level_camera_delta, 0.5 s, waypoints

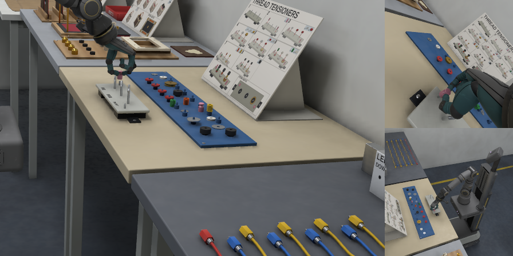R -157 419 1684, 0 100 0, 90 0 45, 3, tips 15 27 90, 15 48 92, 5 37 53. Base. Camera 470, 3 31 95, 100 -8 0

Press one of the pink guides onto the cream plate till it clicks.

R501514499500500500497t501506498i501494497m500500500 B500500500
